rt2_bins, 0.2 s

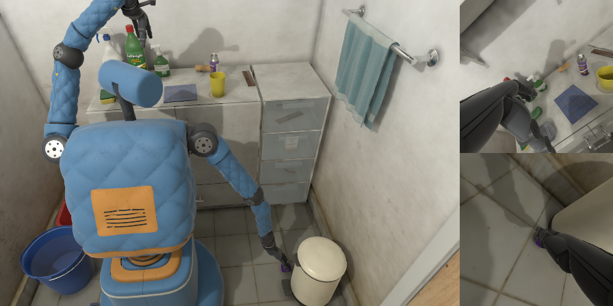R 118 -528 81, -6 39 -92, -17 -91 -38, 27, tips 58 103 74, 33 143 96, 6 150 105, -22 144 97. L 526 -48 1105, -5 0 -100, -100 0 5, 96, tips 17 13 122, 29 -106 123, 6 -107 125, -18 -107 121. Camera -639 -290 1501, 75 -5 -66, -8 -100 -2

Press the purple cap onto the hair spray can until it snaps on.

0 127 127 126 128 128 128 182 128 128 128 128 128 128 128 128 128 128 128 128 128 128 128 128 128 128 0 128 128 128 128 128 128 128 128 128 128 128 128
